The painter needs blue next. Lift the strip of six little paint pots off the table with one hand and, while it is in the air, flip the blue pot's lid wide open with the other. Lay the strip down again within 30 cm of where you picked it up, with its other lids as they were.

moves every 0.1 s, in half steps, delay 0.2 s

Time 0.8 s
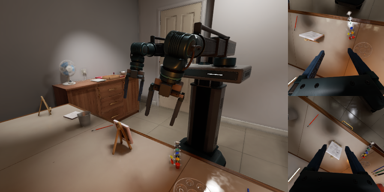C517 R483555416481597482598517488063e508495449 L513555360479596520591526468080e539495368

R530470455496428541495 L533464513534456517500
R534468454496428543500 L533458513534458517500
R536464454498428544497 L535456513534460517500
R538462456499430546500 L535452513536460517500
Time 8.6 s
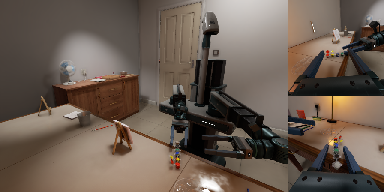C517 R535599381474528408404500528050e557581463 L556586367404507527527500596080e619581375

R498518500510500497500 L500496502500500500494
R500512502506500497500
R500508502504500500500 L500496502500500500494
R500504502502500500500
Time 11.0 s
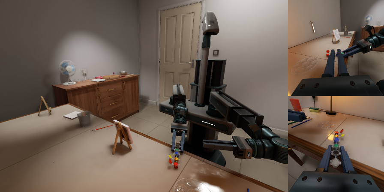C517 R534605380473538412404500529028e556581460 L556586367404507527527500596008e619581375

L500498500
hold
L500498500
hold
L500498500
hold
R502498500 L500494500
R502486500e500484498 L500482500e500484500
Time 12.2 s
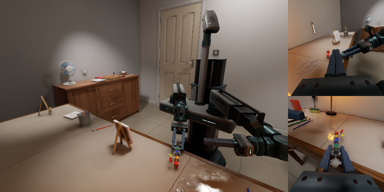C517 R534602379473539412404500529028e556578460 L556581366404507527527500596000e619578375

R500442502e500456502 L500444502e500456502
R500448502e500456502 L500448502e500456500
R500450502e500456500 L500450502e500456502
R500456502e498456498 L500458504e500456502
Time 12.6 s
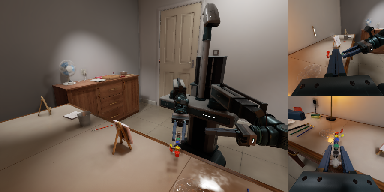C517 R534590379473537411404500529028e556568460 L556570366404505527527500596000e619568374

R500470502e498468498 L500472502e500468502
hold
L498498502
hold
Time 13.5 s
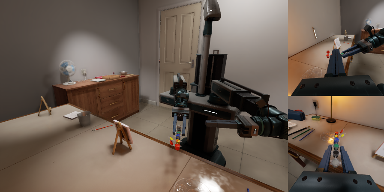C517 R534583379473539412404500529028e556559460 L556564366404507527527500596000e619559375

R478498484500508500500 L444540481494506480500
R476496482500508500500 L438542482494508480500
R474496482500506500500 L438544482494508479500
R474496484500506500500 L438544482492508479500
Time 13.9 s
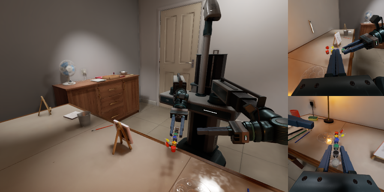C517 R530583376470539413406500533028e555559456 L546571363407519531531499595000e611559369

R474496484500508500500 L440542484490508481500
R479496488 L451534489492506485500
R485496491500504500500 L465524493495504488500
R492496497 L482512498
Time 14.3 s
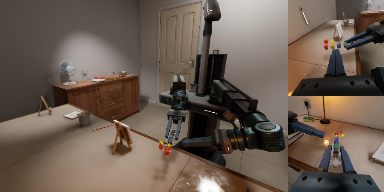C517 R525583372466539415407500537028e552559451 L533581359413534535537500593000e596559361

L494502501498500498500
hold
hold
hold
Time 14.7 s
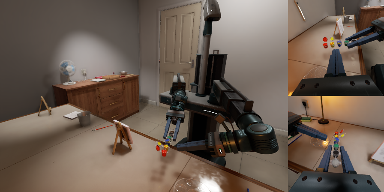C517 R523584371464539415408500539027e551559449 L529583358415538536539500592000e590559359

hold
L502496502
L502494504
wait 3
L491500509500500498500
L479504516498500496500
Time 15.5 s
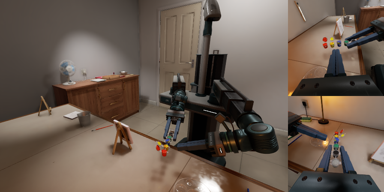C517 R523584371464539415408500539028e551559449 L529583358415538536538500592000e591559360

L474502519
L474496517
L481490510502500502500
L491484507502500504500
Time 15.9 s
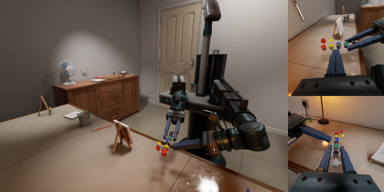C517 R523584371464539415408500539028e551559449 L525584361415540535539500592000e587559362

L495482507503500506500
L495482507503500508500
L493484507503500508500
L491484511503500506500
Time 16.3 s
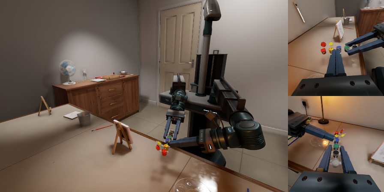C517 R523583371465539415408500539028e551559449 L523582362414536536538500592000e585559363

L489486515503500506500
L488488519
L486492519
L484494520500500502500
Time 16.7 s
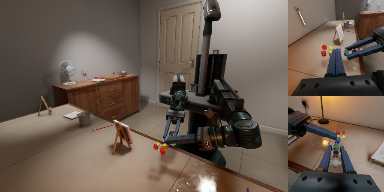C517 R523583371464539415408500539027e551559449 L521579364413532536538500592000e585559364

L485494516
L487496511
L485498510
L485498510
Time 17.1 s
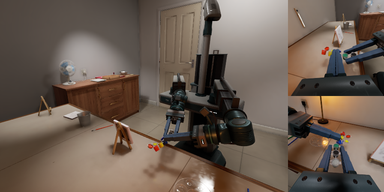C517 R523583371464539415408500539028e551559449 L518579366412532536538500592000e583559367

L492494505500500502500
L504488500500500504500
L520482494503500508500
L535476486503500510500
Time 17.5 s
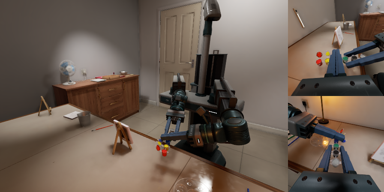C517 R523583371465539415408500538027e551559449 L516578367412531537538500592000e580559368

L552474479505500510500
L562474474505500512500
L554472479505500512500
L542470482505500512500
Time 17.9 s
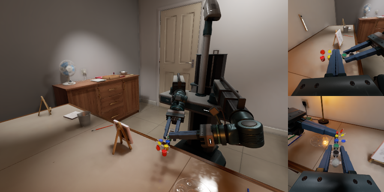C517 R523583371465539415408500538027e551559449 L524574364410524537538499592000e587559365

L548462479506500516500
L560454474508502519500
L556458476508502517500
L541468484505500514500
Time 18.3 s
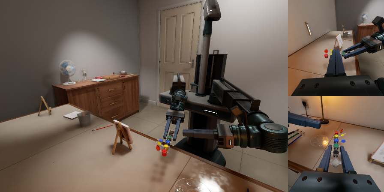C517 R523583371465539415408500539027e551559449 L535568358408514538538500592000e597559360

L522480496
hold
hold
hold
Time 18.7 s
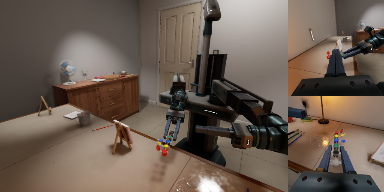C517 R523583371465539415408500539027e551559449 L543562355408505539539500592000e605559356

hold
hold
L498498502
hold
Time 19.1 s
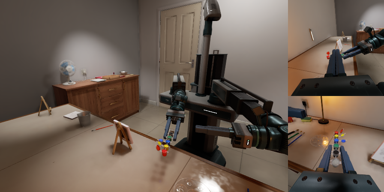C517 R523583371465539415408500539027e551559449 L543562355408505539539500592000e605559356

hold
hold
hold
hold
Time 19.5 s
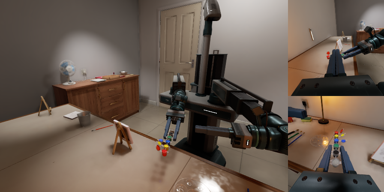C517 R523583371465539415408500539027e551559449 L542562355408505539539500592000e605559356

hold
hold
R500500502 L500498504
R500510502e500514500 L500508504e500514500
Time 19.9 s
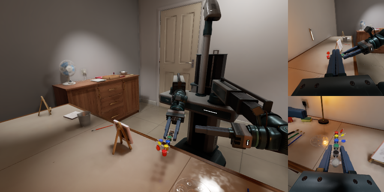C517 R523583371465539415408500539027e551559449 L542562355408505539539500592000e605559356

R500524502e500530500 L500526502e500530500
R500540502e500540500 L500542502e500540498
R500552502e500546498 L500552502e500546500
R500552502e500546498 L500552502e500546500
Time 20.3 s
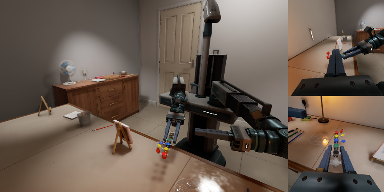C517 R523587371465539415408500539027e551562449 L542567355408505539539500592000e605562356

R500550502e500544498 L500548502e500544500
R500546504e500544500 L500546502e500544500
R500544504e500544500 L500544504e500544500
R500538502e502544502 L500538504e500544500
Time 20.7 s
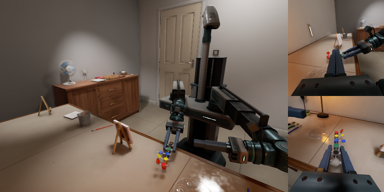C517 R523599371465541416408500539027e551572449 L542577355408507539539500592000e605572356

R500524502e502534502 L500524502e500534500
hold
hold
hold
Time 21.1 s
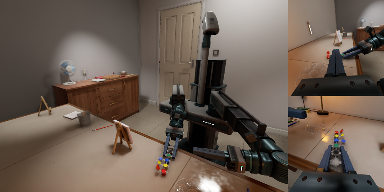C517 R523605371464538415408500539027e551581449 L542585355408505539539500592000e605581356

hold
hold
R500498502500500500522
hold
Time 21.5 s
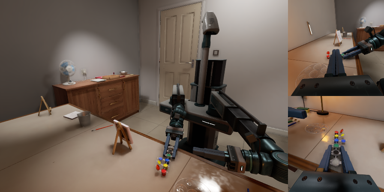C517 R523605371464539415408500538027e551581449 L542585355408505539539500592000e605581356

hold
hold
hold
hold
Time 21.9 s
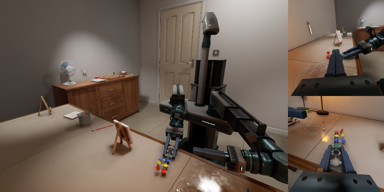C517 R523605371465539415408500538034e551581449 L542585355408505539539500592000e605581356

hold
R498492504496500500500
R499480508492502503500
R506466521484500506500
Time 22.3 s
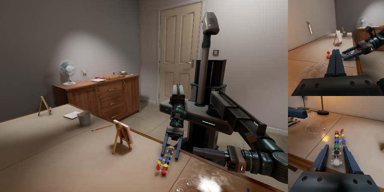C517 R523605371465539415408500538049e551581449 L542585355408505539539500592000e605581356

R516454537481500508500
R521452552479500508500
R526456560481500508500
R522464556484500506500
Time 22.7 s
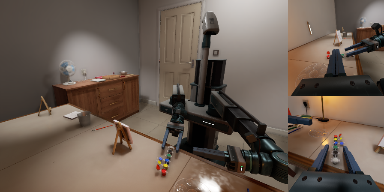C517 R525598376463528411408500539049e553581455 L542585355408505539539500592000e605581356

R516474545490500505500
R511484525494500503500
R505492510
hold
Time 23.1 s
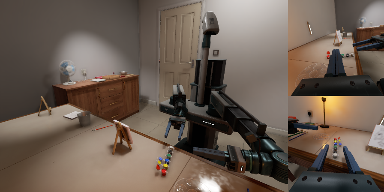C517 R530592387462518409408500538049e558581468 L542585355408505539539500592000e605581356

R498498502
hold
hold
hold
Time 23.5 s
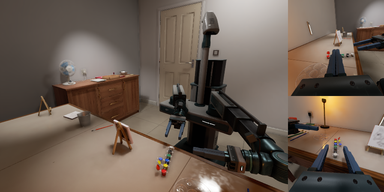C517 R530592387462517409408500539049e559581469 L542585355408505539539500592000e605581356

hold
hold
hold
hold
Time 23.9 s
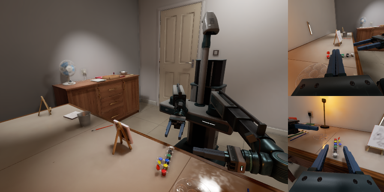C517 R530592387462517409408500539049e558581469 L542585355408505539539500592000e605581356

hold
hold
hold
hold
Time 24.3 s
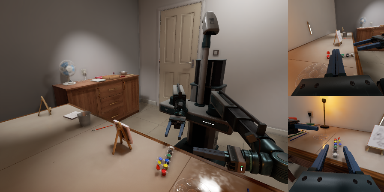C517 R530592387462517409408500539049e558581469 L542585355408505539539500592000e605581356

hold
hold
hold
hold
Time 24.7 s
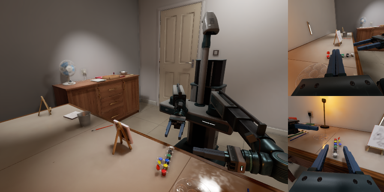C517 R530592387462517409408500539049e558581469 L542585355408505539539500592000e605581356

hold
hold
hold
hold
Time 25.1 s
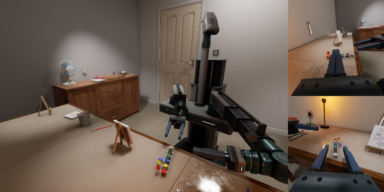C517 R530592387462517409408500539049e558581469 L542585355408505539539500592000e605581356

done
